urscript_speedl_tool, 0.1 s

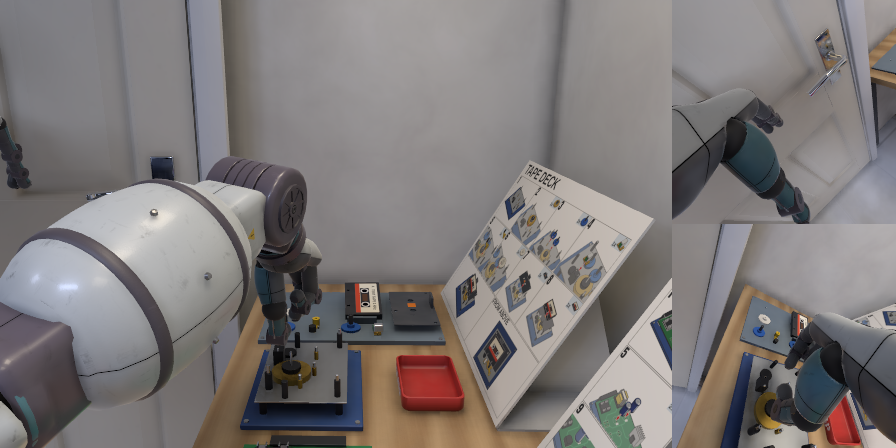R -62 330 674, 3 100 9, 30 -10 95, 13, tips 24 34 133, 26 82 135, 9 54 92. L -550 160 825, 0 100 0, -31 0 -95, 119, tips 21 13 152, 30 -130 154, 6 -130 154. Camera 1215, 0 26 96, 100 1 0

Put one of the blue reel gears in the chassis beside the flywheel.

speedl(in_tool([0.084, 0.199, 0.036, 0.01, 0.02, -0.22]), a=5) # right
rq_move(226) # right
set_thumb([0.000, 0.000, 0.000]) # right
set_index([0.000, 0.000, 0.000]) # right
set_middle([0.000, 0.000, 0.000]) # right
speedl(in_tool([0.001, -0.001, 0.000, 0.00, 0.00, 0.00]), a=5) # left
rq_move(0) # left
set_thumb([0.000, 0.000, 0.000]) # left
set_index([0.000, 0.000, 0.000]) # left
set_middle([0.000, 0.000, 0.000]) # left
